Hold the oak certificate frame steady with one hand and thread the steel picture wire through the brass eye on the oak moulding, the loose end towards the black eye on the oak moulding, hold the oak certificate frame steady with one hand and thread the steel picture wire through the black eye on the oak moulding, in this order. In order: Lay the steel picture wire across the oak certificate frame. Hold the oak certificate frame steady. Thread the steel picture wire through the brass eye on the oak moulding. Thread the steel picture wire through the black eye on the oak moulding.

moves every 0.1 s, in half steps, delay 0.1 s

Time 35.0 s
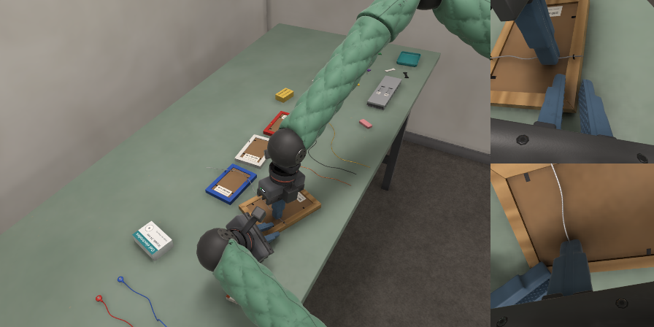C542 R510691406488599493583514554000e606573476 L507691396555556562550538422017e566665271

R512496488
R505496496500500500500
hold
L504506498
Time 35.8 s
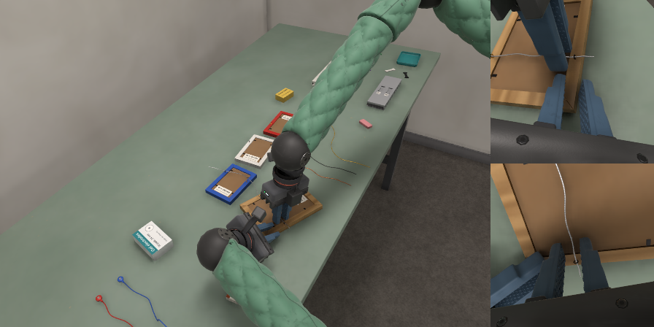C542 R512690404488599494583513554018e606572475 L507691396555556562550537422017e566665271

R525496468523500491500e457482443
R524498471521500492500e460500457 L501506497
R516502481513500494500e468520480
R507506492e479532499 L502506499
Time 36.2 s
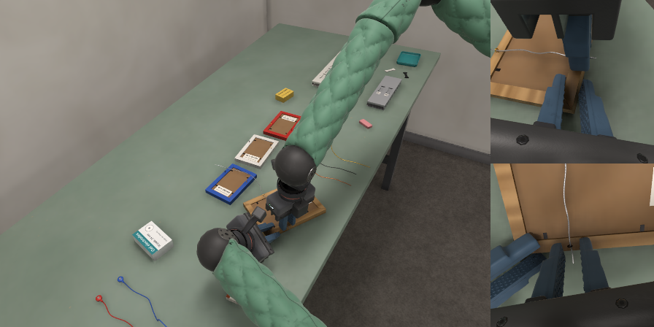C542 R516690398493599508583501555018e600567466 L507691395555556562550537422017e566665271

Re486528502
R502500499
L502506499
R502500499500500500482
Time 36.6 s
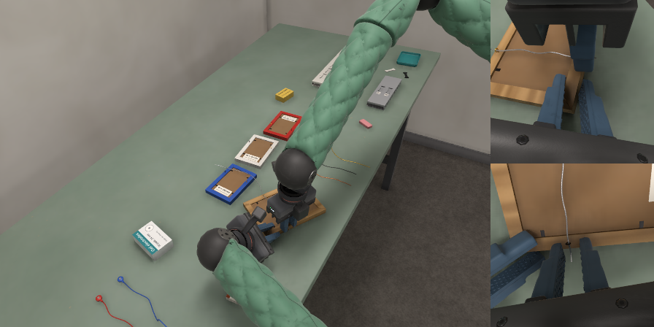C542 R516691398494599509583500555018e599570467 L507691395555556562550537422017e566665271

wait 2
R504502498
hold
R505498497
R506494495
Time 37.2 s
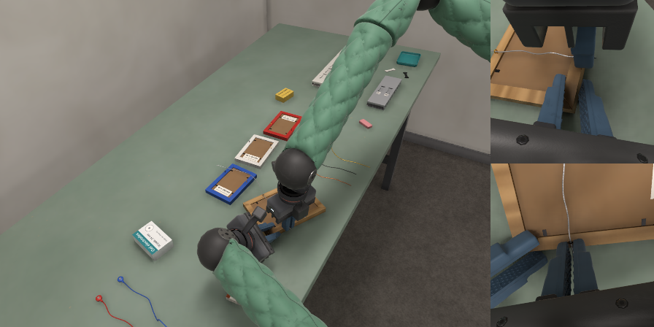C542 R516691398494599509583500555005e599570467 L507691396555556562550537422017e566665272

R514494482497500504500
R524494466495500507500
R531494458494500510500
R528494458492502511500
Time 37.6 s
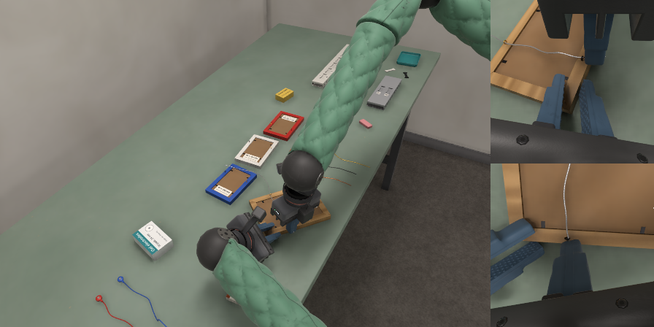C542 R518691394491599507583504555000e600569467 L507691395556556561549537421018e566665271

R526496461492502511500
R523498465492500511500
R516498477
hold
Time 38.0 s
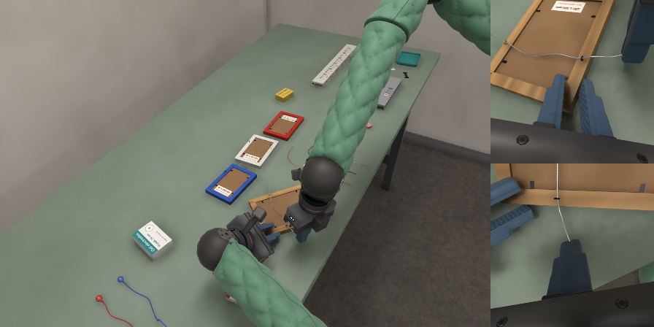C542 R523690387483598502583514554000e601566467 L507691395555556562550537422017e566665271

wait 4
R502498499
hold
R500498500
hold
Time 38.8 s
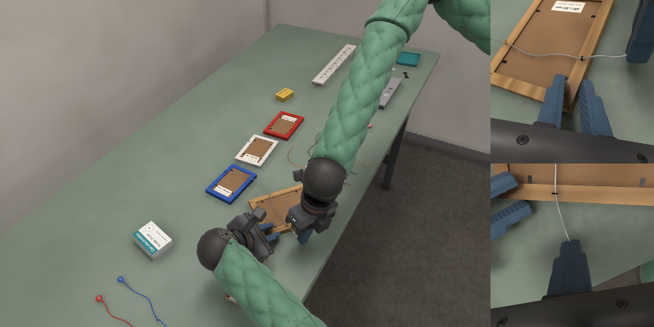C542 R523691387483598501583514554000e602566467 L507691395555556562549537422017e566665272

hold
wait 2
R502498499500500500530 L500504500499498503511
R504494498 L500496500499498503514
R504474498 L502486499
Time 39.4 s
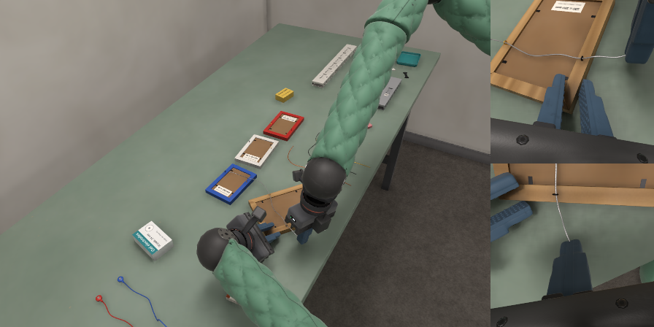C542 R523691387483599501583514554000e601567467 L507691395555556562549537422017e566665272

R510448502 L502470495
R526424512 L492448484
R545414525e551486542 L482432471e491460509
R555412531e562490550 L470420461e488450508
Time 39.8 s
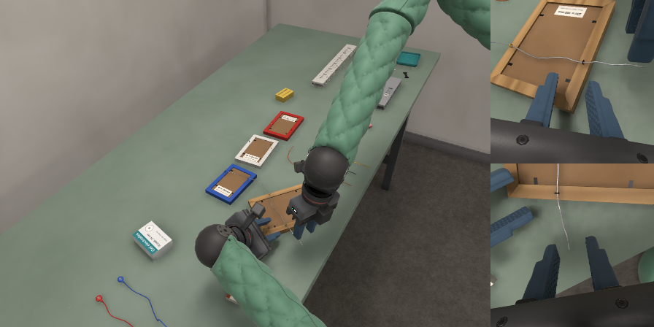C542 R525682388483599501583514554030e607563470 L506686395554557562550537422031e566663270

R553418532 L465422455e490454511
R534450519 L477450471e493470519
L491480486
R502498499
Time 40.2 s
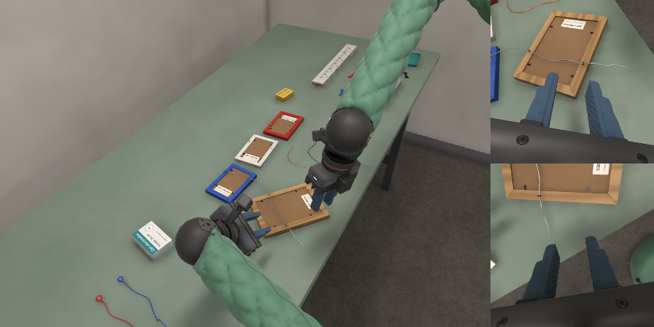C542 R535667394482598501583515554030e621560480 L500672387554557562550538422031e564654268

R501498497
hold
hold
L505494497
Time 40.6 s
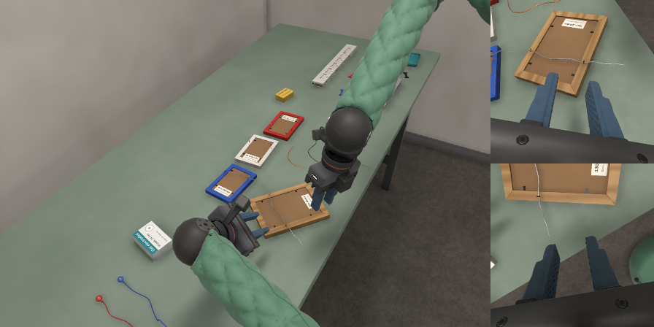C542 R535667394483599501583514554030e621559480 L499672387554557562550537422031e563654268

R505496497 L508494498
hold
L504496498
hold
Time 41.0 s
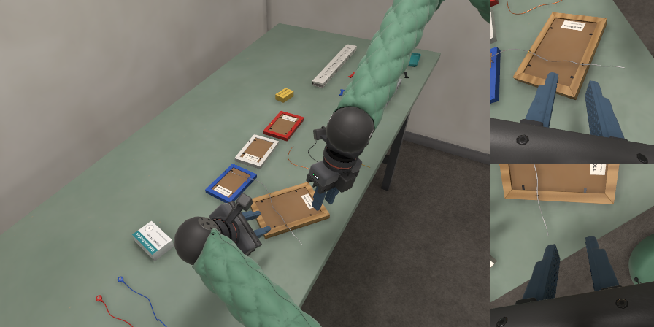C542 R535667394483599501583514554030e621559480 L500672387554557562550537422031e563654267

hold
L504496498
hold
hold
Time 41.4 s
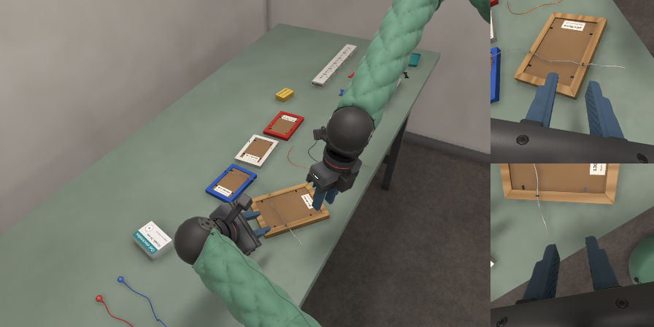C542 R535667394483599501583514554030e621559480 L500671387554557562550537422031e563654267

hold
hold
hold
hold
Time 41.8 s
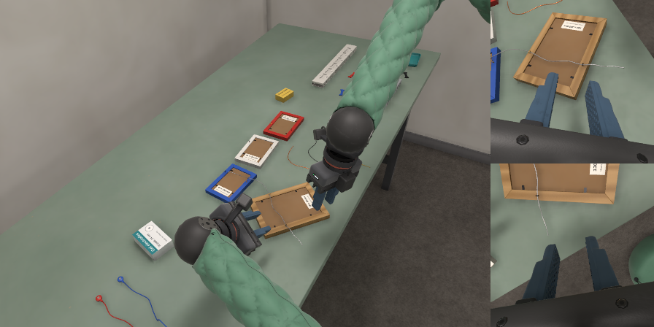C542 R535667394483599501583514554030e621559480 L500671387554557562550537422031e563654267

done
